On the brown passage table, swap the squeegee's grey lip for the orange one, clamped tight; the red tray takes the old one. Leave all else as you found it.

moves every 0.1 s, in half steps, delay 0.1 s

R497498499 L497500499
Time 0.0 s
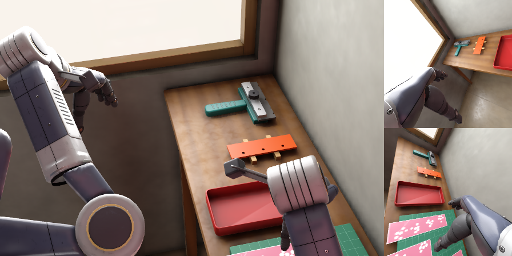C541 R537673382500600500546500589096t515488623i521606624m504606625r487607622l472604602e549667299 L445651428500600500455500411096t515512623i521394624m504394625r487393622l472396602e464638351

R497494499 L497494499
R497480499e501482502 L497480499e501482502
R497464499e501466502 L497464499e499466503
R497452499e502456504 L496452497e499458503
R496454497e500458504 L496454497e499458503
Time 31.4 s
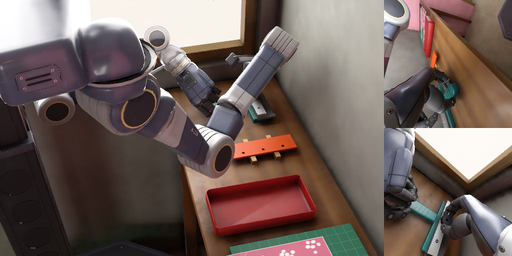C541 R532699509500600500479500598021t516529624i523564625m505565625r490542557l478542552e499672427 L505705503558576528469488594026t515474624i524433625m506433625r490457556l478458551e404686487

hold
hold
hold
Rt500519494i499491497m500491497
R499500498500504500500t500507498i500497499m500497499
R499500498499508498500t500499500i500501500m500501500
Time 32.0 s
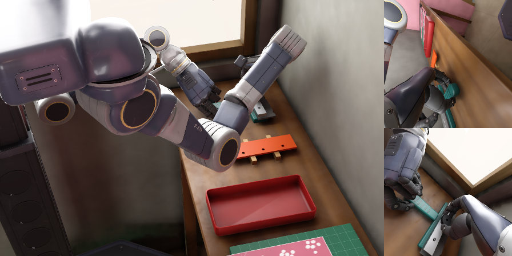C541 R532699509499600500464499593021t515529624i523564625m505565625r490543556l478542551e501671428 L505705503558576528469488594026t515474624i524433625m506433625r490457556l478458551e404686487

R499500498499516498500t500498500i500502500m500502500
R499500498500548500500t500497500i499503500m500503500
R499500498500582500500t500496500i499504500m500504500
R496498497500596500500t500496500i500505500r500498503l500499502
R497498499500598500500i500503500m501502500l501498505
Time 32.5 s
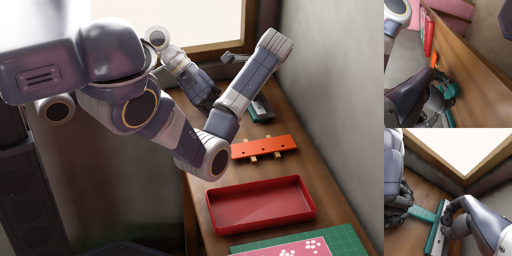C541 R532699509500600500501500600029t515525624i523568625m505569625r490543556l478542551e495676424 L505705503558576528469488594026t515474624i524433625m506433625r490457556l478458551e404686487

R497498499500598500500r500498506
R497498499499598498500r500500504l500499502
R500500500499598498500r500500503l500500502
R500498500499598498500r500500502
R497498499498600501500r500500502
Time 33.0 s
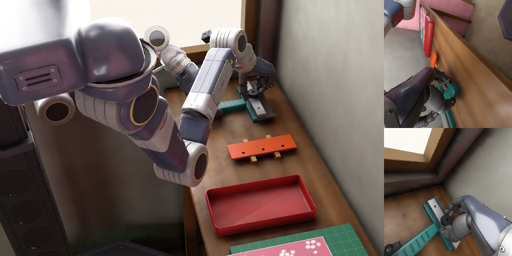C541 R532699509499600501581500558034t515522624i523571625m506571625r490541562l478539556e485679426 L505705503558576528469488594026t515474624i524433625m506433625r490457556l478458551e404686487

R497498499498600501500r500500502l500500502
R499498498497598499500r500500502
R499498498497598499500
R497498499499598498500r500499501l501500501
R497496499500590500500r500499501
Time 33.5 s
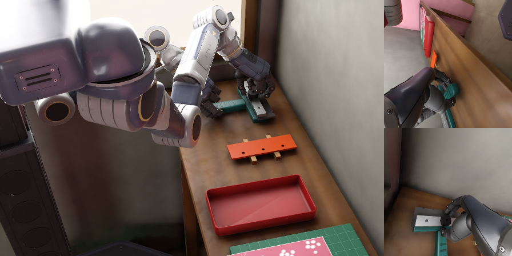C541 R532699509499600501595501468034t515522624i523571625m506571625r490541565l478539559e483667445 L505705503558576528469488594026t515474624i524433625m506433625r490457556l478458551e404686487

R496496497500556500500
R498496496498520501500
hold
R500498496500500500500
R499500498
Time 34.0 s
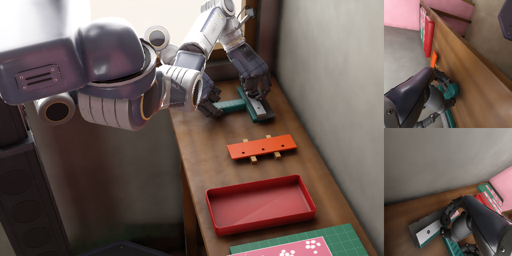C541 R532699509500600500572500430034t515522624i523571625m506571625r490540566l479539560e484655456 L505705503558576528469488594026t515474624i524433625m506433625r490457556l478458551e404686487

hold
hold
hold
R498498496502498499500t500503500i501497500m500497500
R498498496502496499500t500511500i501489500m500490500
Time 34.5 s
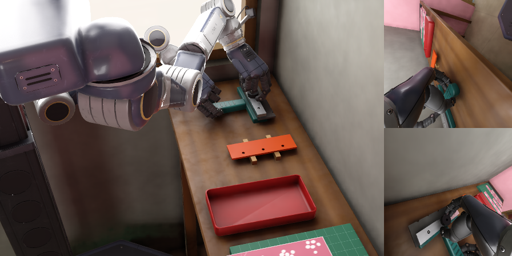C541 R532699510500600500572500430034t515522624i523571625m506571625r490540566l479539560e484655456 L505705503558576528469488594026t515474624i524433625m506433625r490457556l478458551e404686487

R498498496500494500500t500506499i500498499m500497499
R499498498500494500500t500501500i500498500m500498500
R499500498500490500500t501507498i499495499m500496498r500500499l500500499
R501498497500480500500t502517496i499489498m500490497r500500497l500500497
R501498497502450499500t502526491i498485496m499486495
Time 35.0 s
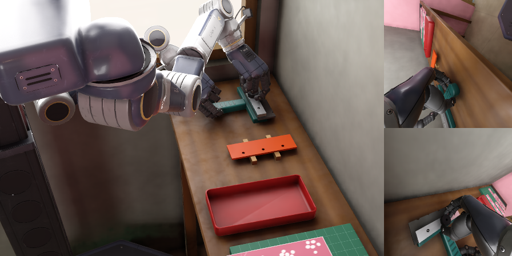C541 R531699509500600500577500437023t515527624i524566625m506566625r490540565l479539559e483657454 L505705503558576528469488594026t515474624i524433625m506433625r490457556l478458551e404686487

R499498498502420499500i498487496m499488495r500500497l501500497
R498498496500406500500t502526491i498487496m499488495r500500497l501500498
R498498496500404500500r500500497l500500498
R499500498499404498500r500500497l500500498
R499500498499404498500
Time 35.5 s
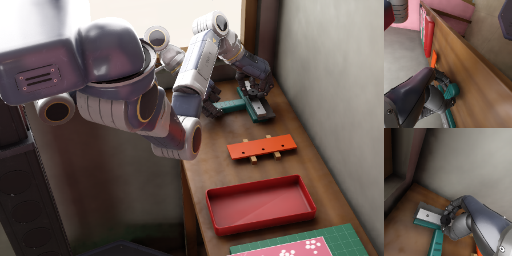C541 R532699509499600500600501501021t516529624i524564625m505564625r490540561l479540555e483673437 L505705503558576528469488594026t515474624i524433625m506433625r490457556l478458551e404686487

R499500498500404500500r500501497l500501498
R499500498500404500500
R499500498502402499500
R499500498502402499500t501526491r499501499l500501498
R499500498500404500500
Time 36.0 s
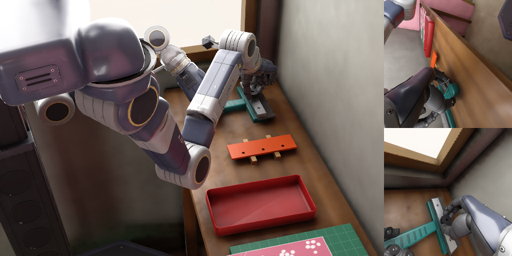C541 R532699509500600500551500586021t515529624i524564625m505564625r491541557l479541552e486679424 L505705503558576528469488594026t515474624i524433625m506433625r490457556l478458551e404686487

R499500498500404500500
R499500498500402500500r500501499
R499500498500408500500
R498498496501444502500
hold
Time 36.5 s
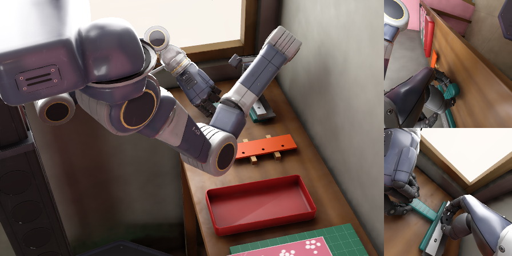C541 R532699509501600501472500596021t515529624i525564625m505564625r490542556l478541551e499672427 L505705503558576529469488594026t515474624i524433625m506433625r490457556l478458551e404686487

R496498497500496500500
hold
hold
hold
R497500499498502501500t501513496i498493498m500494498
R497500499498506501500t501500500i500499500m500499500
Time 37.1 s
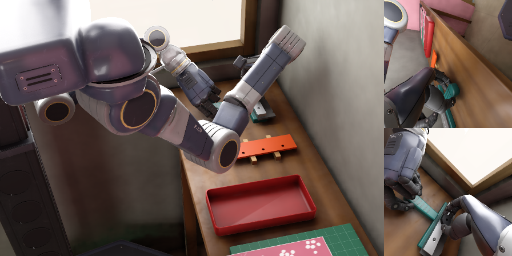C541 R532699509500600501465499594021t515529624i525564625m505564625r490542556l478541551e501671427 L505705503558576528469488594026t515474624i524433625m506433625r490457556l478458551e404686487

R499500498500508500500t500499500i500502500m500501500
R499500498500516500500t500498500i500503500m500503500
R499500498500548500500t500497500i500504500m500504500e465526489
R499500498500580500500t500495500i500505500m500506500r500499502l500499501
R498498496500596500500t501496500m501504500r500497503l500498505
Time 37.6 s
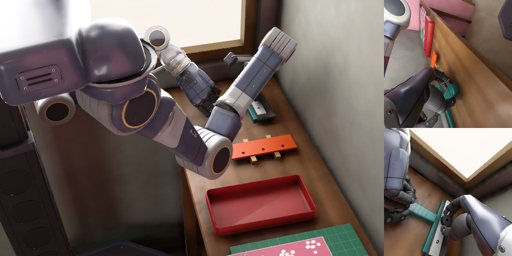C541 R532699509499600500492500600029t514525624i524568625m505568625r490542556l478541551e497674426 L505705503558576528469488594026t515474624i524433625m506433625r490457556l478458551e404686487

R499496498499598498500t501498500r500499506l500499504
R497498499499598498500i499501500r500500504
R498498501502598499500r500499503l501500502
R500498500500598500500r500500502
R500498500499600498500r500500502l500500502
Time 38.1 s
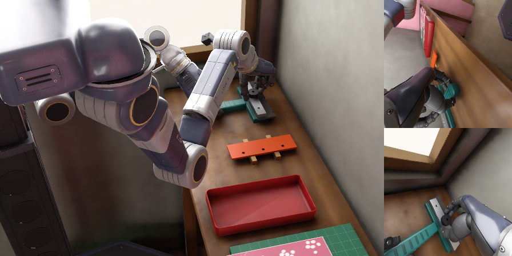C541 R531699509499600501576500565035t515522624i524572625m506571625r490540562l478540556e485680425 L505705503558576528469488594026t515474624i524433625m506433625r490457556l478458551e404686487

R499498498499600498500r500500502l500500502
R499498498499598498500r500500502
R499498498498598501500r500500502l500500502
R499498498498598501500
R497496499500596500500
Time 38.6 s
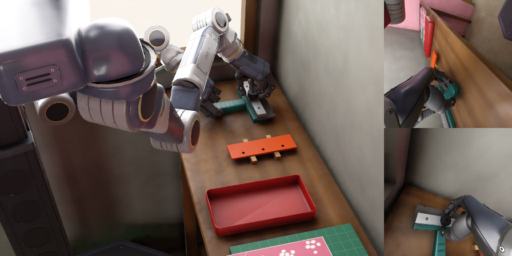C541 R532699509499600501597501476035t515522624i523572625m506571625r490540565l478540559e482671441 L505705503558576528469488594026t515474624i524433625m506433625r490457556l478458551e404686487

R497496499500590500500l501499501
R499496498500558500500
R498498496
R498500496500502500500
hold
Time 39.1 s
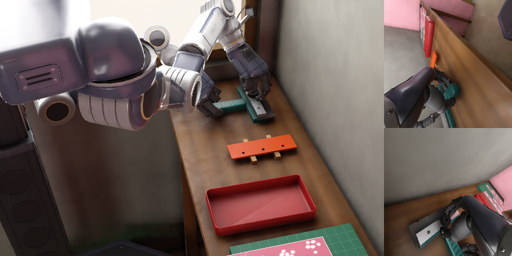C541 R532699509500600501571500430035t515522624i523572625m506571625r490540566l479539560e483656455 L505705503558576528469488594026t515474624i524433625m506433625r490457556l478458551e404686487

R499498498500500500500
hold
hold
R500500496500498500500t500503500i500497500m500497500
R500500496500496500500t500511500i500489500m500490500
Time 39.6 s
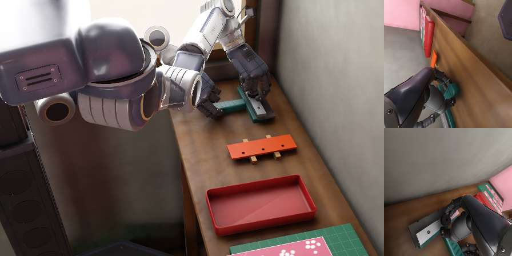C541 R532699510500600500572500430035t515522624i523572625m506571625r490540566l479539560e483655456 L505705503558576528469488594026t515474624i524433625m506433625r490457556l478458551e404686487

R499500498500494500500t500506499i500497499m500497499l500500499
R499498498500494500500t500499500i500498500m500498500
R499498498500490500500t500506499i499495499m500497499
R499498498500480500500t501516496i499489498m500491498r500501498l500501498
R499498498500450500500t502526492i498485496m500487495r500500497l501500497
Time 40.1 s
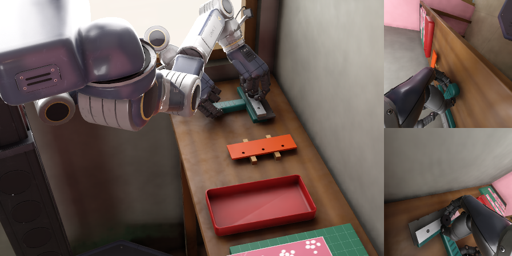C541 R532699509500600500577500436024t515527624i523566626m506565625r490540566l479539559e483657454 L505705503558576528469488594026t515474624i524433625m506433625r490457556l478458551e404686487

R500498496500420500500t502527491r500500497l501500497
R500498496502406499500t502527490i498485495m499488495r500500497l501500498
R498498496500404500500r500500497l500500498
R499500498500404500500r500500497l500500498
R499500498500404500500t502526491r500500497l500500498
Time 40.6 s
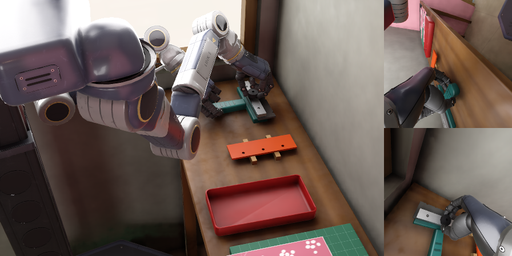C541 R532699509500600500600500510021t516529624i524565626m505564625r490540561l479539555e482673438 L505705503558576528469488594026t515474624i524433625m506433625r490457556l478458551e404686487

R499498498500404500500
R499500498500404500500r500501498l500501498
R499500498502404499500
R498500496500404500500
R498500496500402500500r499501498l500501499
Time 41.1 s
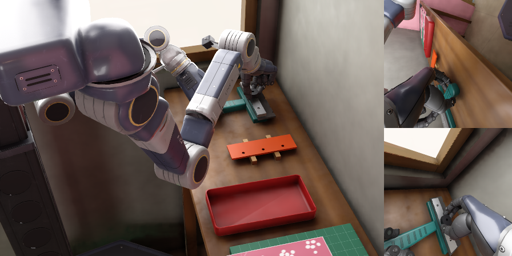C541 R532699509500600500552500585021t516529624i524565626m505564625r491540558l479540552e486680424 L505705503558576528469488594026t515474624i524433625m506433625r490457556l478458551e404686487

R499500498501402502500
R499500498501404502500
R499500498500410500500r500502499l500501499
R499498498500444500500
hold
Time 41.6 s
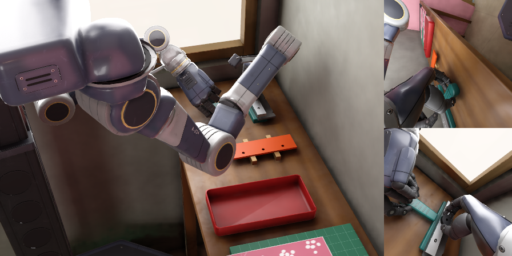C541 R532699509500600500469500595021t516529624i524565626m505563625r490542556l478542551e499673427 L505705503558576528469488594026t515474624i524433625m506433625r490457556l478458551e404686487

hold
R496498497500500500500
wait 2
R499500498500502500500t501520494i498489497m500491497
R499500498500504500500t500507498i499496499m500497499
R499498498500508500500t500499500i500501500m500501500
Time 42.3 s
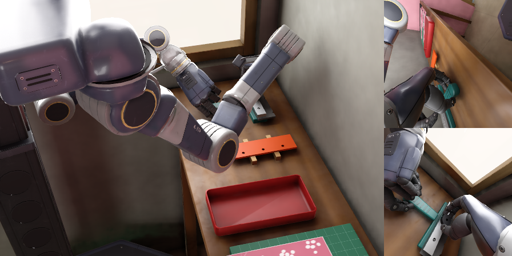C541 R532699509500600500466500594021t516528624i524565626m505564625r490543556l478542551e500671428 L505705503558576528469488594026t515474624i524433625m506433625r490457556l478458551e404686487

R499500498500516500500t500498500i500502500m500502500
R499500498500548500500t500497500i500503500m500503500
R496500497500580500500t501497500i500504500m500504500
R496498497500594500500t500496500i500505500m500505500r500498504l500498504
R499498498499598498500i500503500m501504500r500499504l500499503
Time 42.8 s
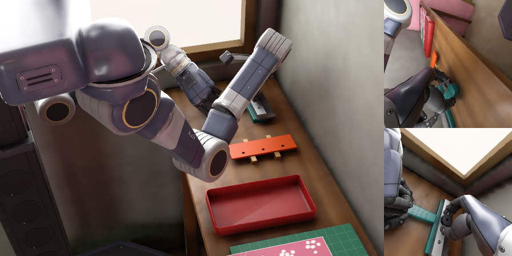C541 R532699509500600500493500600028t515525624i524568626m505567625r490543556l478542551e494676424 L505705503558576528469488594026t515474624i524433625m506433625r490457556l478458551e404686487

R500498500499598498500r500498507l501498506
R498498501501598497500l501499503
R497498499501598497500r500500504l500500503
R497498499500598500500r500500502l500500502
R500498500500598500500t500501500r500500502
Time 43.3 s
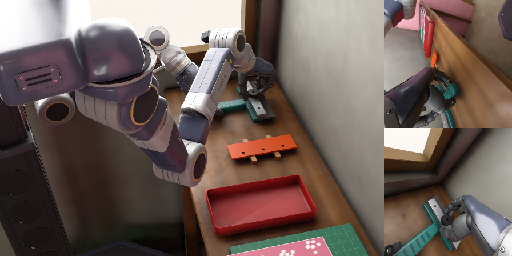C541 R532699509500600500582500557035t515522624i524572626m506571625r490540563l478540557e484679426 L505705503558576528469488594026t515474624i524433625m506433625r490457556l478458551e404686487

R500498500497598499500
R499498498497598499500r500500501l500500501
R499496498499598498500r500500501
R499496498500596500500
R497498499500590500500
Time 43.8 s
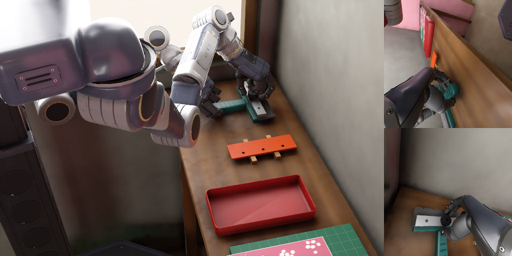C541 R532699509500600500594500467034t515522624i524572626m506571625r490540566l478540559e483668445 L505705503558576528469488594026t515474624i524433625m506433625r490457556l478458551e404686487

R496498497500558500500l501499501
R496496497
R498498496500502500500
hold
hold
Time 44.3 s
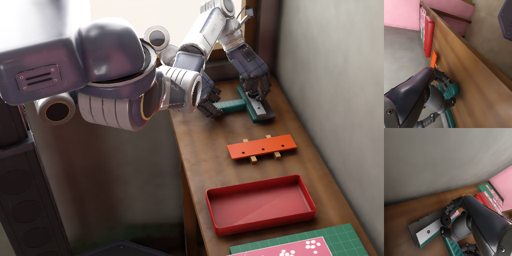C541 R531699509500600500571500430034t515522624i524572626m506571625r490540566l479539560e483656455 L505705503558576528469488594026t515474624i524433625m506433625r490457556l478458551e404686487

hold
R501498497500498500500t500507500i500493500m500492500
R501498497498496501500t500510500m500489500
R501498497498494501500t500505500i500493500m500495500
R499498498500494500500t500501499i499498499
R499498498502490499500t501511497i499494498m500495497r500500499l500501499
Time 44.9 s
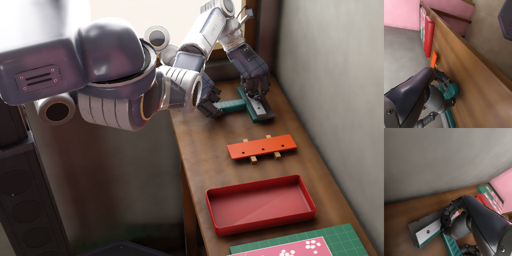C541 R532699509500600499573500432024t515526625i524566626m506565626r490540566l479539560e484656455 L505705503558576528469488594026t515474624i524433625m506433625r490457556l478458551e404686487

R499498498502480499500t502522493i498489496m499490495r500500497l500500497
R499498498500452500500t501521494m499491496l501500497
R501498497500420500500t501519494r500500497l501500497
R500498496501406502500i499490497r500500497l501501497 Li497519494m500517493
R500498496500404500500t501520494r500500497
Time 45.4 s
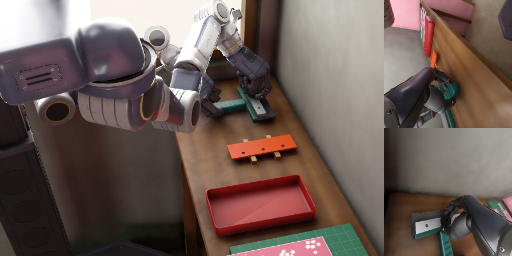C541 R532699510500600500593500464022t516528624i524565625m505564625r490540563l479539557e483666446 L505705503558576528469488594026t515474624i524433625m506433625r490457556l478458551e404686487

R499498498500404500500t501522493i498488497m500490497r500500497l500500498
R499498498500404500500t501525491i498487496m500489496r500500497l500500498
R499498498503404501500t501526491i498486496l500500498
R499498498503404501500r500501498l500501498
R499498498500404500500m500488495
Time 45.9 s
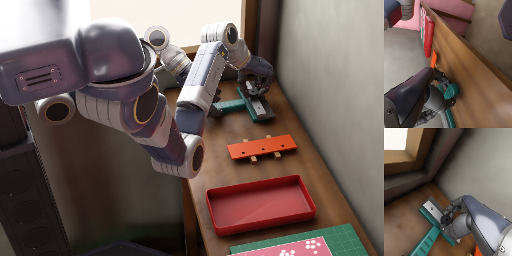C541 R532699509499600499585501553021t516529624i524565625m505564625r491540559l479540553e484679428 L505705503558576528469488594026t515474624i522433625m507433625r490457556l478458551e404686487

R499500498500404500500
R499500498501404502500t500525491r499501499l500501499
R499498498501404502500
R499498498501404502500
R499498498501410502500r500501499
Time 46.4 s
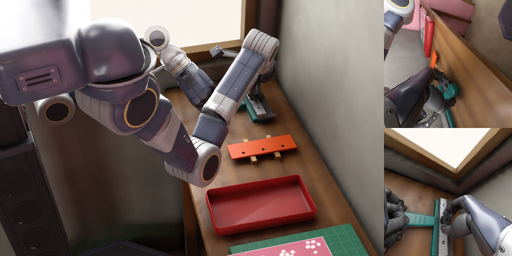C541 R532699509500600499509501600021t516529624i525564625m505564625r490542557l478541551e493677424 L505705503558576528469488594026t515474624i522433625m507433625r490457556l478458551e404686487

R499498498501444502500
R498498496500480500500
R498498496t500522492i497488496m501490496r500501499
Rt500518494i498491497m501492497
hold
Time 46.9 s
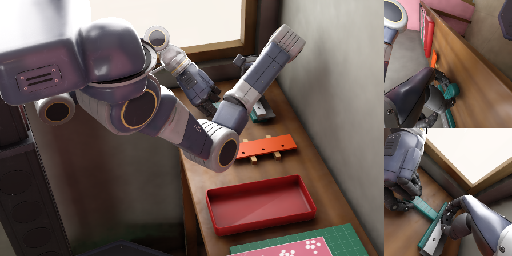C541 R532699509500600500466500594021t515529624i525564625m505564625r490542556l478541551e500671428 L505705503558576528469488594026t515474624i522433625m507433625r490457556l478458551e404686487

hold
R499498498500502500500t500509498i499495499m500496499
R499498498500506500500t500500501i499500500m500499500
R499498498500508500500t500499500i500501500m500501500
R499500498500514500500t500498500i500503500m500503500
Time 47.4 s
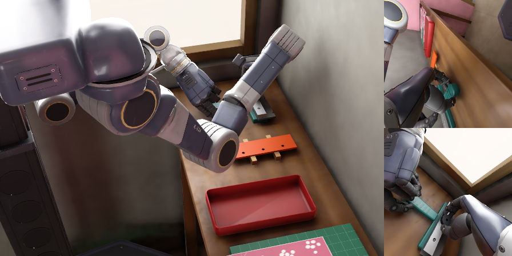C541 R532699509500600500467500594022t515527624i525565626m506564626r490543556l478541551e500671428 L505705503558576528469488594026t515474624i522433625m507433625r490457556l478458551e404686487

R499500498500546500500t500497499i500504500m500504500
R496500497499582498500t500495500i500505500m500506500r500499502l500499501
R496498497499596498500t500497500r500497503l501497503
R497498499500596500500i499502500r500498506l500498505
R498498501500598500500r500499504
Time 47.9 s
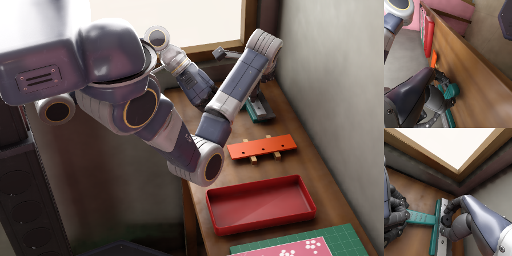C541 R532699509499600499522501598034t515522624i524571626m506571626r490542558l478540552e491678424 L505705503558576528469488594026t515474624i522433625m507433625r490457556l478458551e404686487

R498498501499598498500l500500502
R497498499498598496500r500500502l501500502
R499500498499598498500
R500498500499598498500r500500502
R500498500499598498500r500500502l500500502
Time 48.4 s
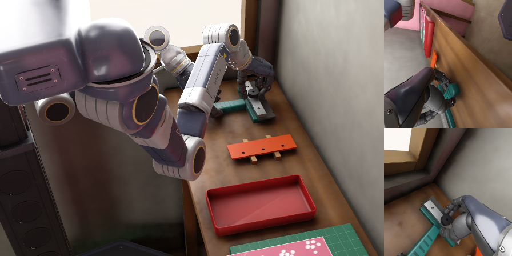C541 R532699509499600500587501549035t515522624i523572626m506572626r490541562l479539557e484678429 L505705503558576528469488594026t515474624i522433625m507433625r490457556l478458551e404686487

R499498498499598498500r500500502
R497498499497598499500r500500502l500500502
R497496499497596499500
R496496497500588500500
R496498497500556500500
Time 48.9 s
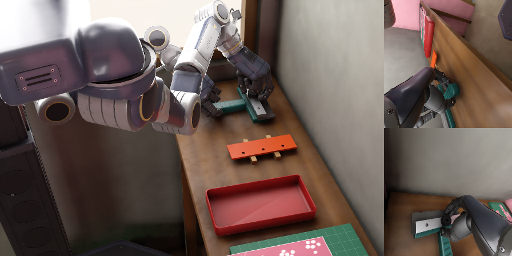C541 R532699509500600500587500450035t515522624i523572626m506572626r490541566l479539559e483663450 L505705503558576528469488594026t515474624i522433625m507433625r490457556l478458551e404686487

R498498496
R500498496500502500500 Li499518494
R500498496500500500500
R499498498
hold
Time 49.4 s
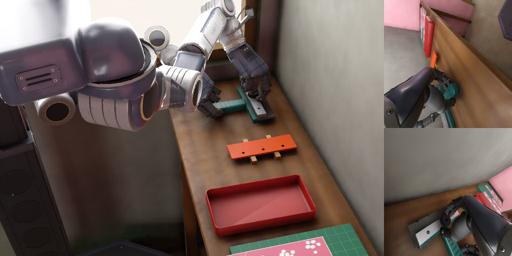C541 R532699509500600500572500430035t515522624i523572626m506572626r490541566l479539560e484655456 L505705503558576528469488594026t515475624i524433625m507433625r490457556l478458551e404686487

hold
hold
R498498496502498499500t500504500i500496500m500496500
R498500496502496499500t500511500i500489500m500489500
R498500496502494499500t500507499i500496499m500496499
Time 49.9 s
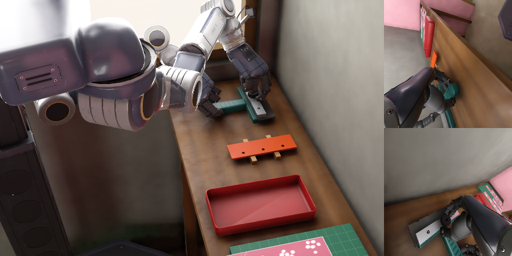C541 R532699509500600500572500431031t515524625i523570626m506570626r490541566l479539560e484656455 L505705503558576528469489594026t515475624i524433625m507433625r490457556l478458551e404686487

R499498498500494500500t500500499i500497500m500497500
R499498498500490500500t501508498i499494498m500496498
R499498498500480500500t501518495i499489497m500490497r500500497l500500498
R499498498500452500500t503528491i498485495m500487494l501500497
R499498498502420499500r500500497
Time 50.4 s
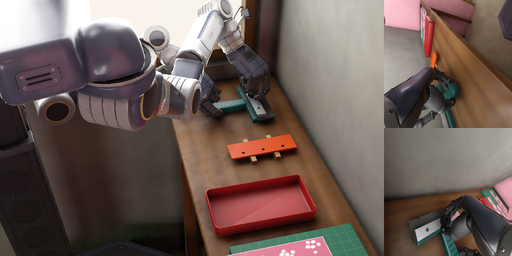C541 R532699509500600500582500443022t515528624i524565625m506564625r490541564l479539558e483659453 L505705503558576528469489594026t515475624i524433625m507433625r490457556l478458551e404686487

R500498496502406499500i498485495r500500497l501501497
R500498496500404500500t502527490r500500497
R499498498499404498500r500500497l500500498
R499498498499404498500r500500497l500500498
R499500498500406500500
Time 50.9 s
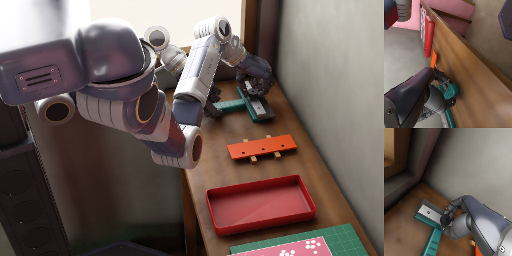C541 R532699509500600500596500528021t515529624i524565625m507564625r490540560l479539554e483676434 L505705503558576528469488594026t516475624i524433625m507433625r490457556l478458551e404686487

R499500498500406500500r500501498l500501498
R499498498500404500500
R499500498500404500500
R499500498502404499500r499501499l500501499
R496500497500404500500
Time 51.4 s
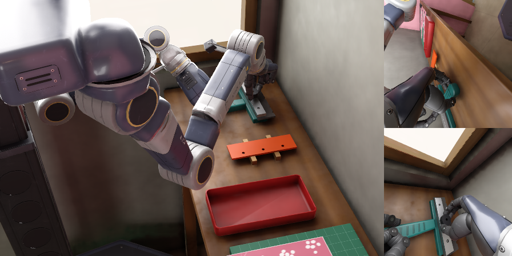C541 R532699509500600500537500593021t515529624i524565625m507564625r490541557l479540552e488679423 L505705503558576528469488594026t516475624i524433625m507433625r490457556l478458551e404686487

R496500497500404500500
R496498497501410502500m499488495r500501499l500501499
R498498496501444502500
R499498498500480500500
hold
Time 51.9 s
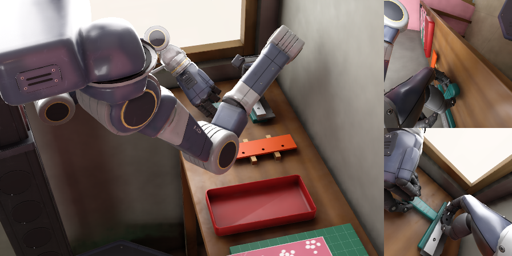C541 R532699509500600500467500594021t515529624i524565625m506564625r490543556l478542551e500672427 L505705503558576528469488594026t516475624i524433625m507433625r490457556l478458551e404686487

hold
hold
R497498499500502500500t502514496i499492498m500494498
R497498499500506500500t500501500i500500501m500499500
R496498497500508500500t500499500i500502500m500501500
R496500497500516500500t500498500i500503500m500503500
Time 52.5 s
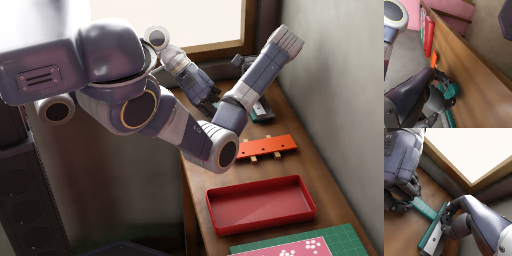C541 R532699509500600500469500595023t514527624i524566626m506564625r490543556l478542551e500672427 L505705503558576528469488594026t516475624i524433625m507433625r490457556l478458551e404686487

R499500498500546500500t501497499i500504499m500504499e465524489
R499500498500580500500t501495500i500504500m500505500r500499502l500499501
R499498498502594499500r500497503l501497503
R499498498502598499500t500498500r500498506l501498506
R499498498500598500500r500499504l500500504
